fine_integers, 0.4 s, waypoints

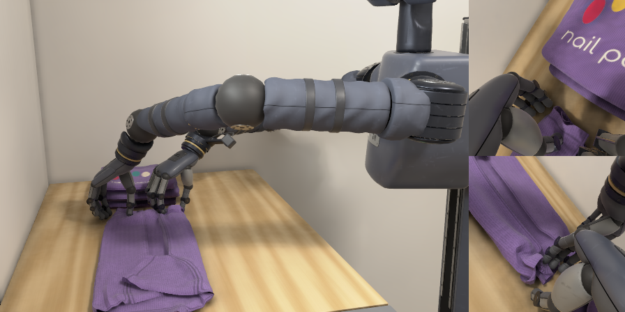R 581 -4 819, 9 8 -99, 74 66 13, 38, tips 15 20 124, 21 73 125, 4 74 125, -13 74 122, -27 76 110. L 700 27 820, -10 2 -99, -97 21 10, 40, tips 15 -20 124, 21 -74 125, 4 -74 125, -12 -75 122, -28 -77 109. Base. Camera 349 1184 1226, 7 -97 -23, -100 -7 -2
58132,-355,81907,12627,28136,1784,3816,1512,2012,12412,2057,7299,12513,441,7356,12544,-1281,7437,12172,-2735,7627,10959,70040,2672,81951,19327,-23851,-1198,3972,1525,-1975,12407,2091,-7444,12507,422,-7449,12540,-1231,-7472,12172,-2781,-7666,10909,0,0,0

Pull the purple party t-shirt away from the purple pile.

58162,-359,81296,12631,28141,1770,3833,1522,2038,12413,2157,7396,12511,445,7308,12540,-1278,7393,12168,-2730,7596,10958,69976,2622,81622,19322,-23854,-1194,3980,1539,-1962,12407,2092,-7375,12507,420,-7442,12543,-1233,-7457,12171,-2774,-7650,10909,14,0,0
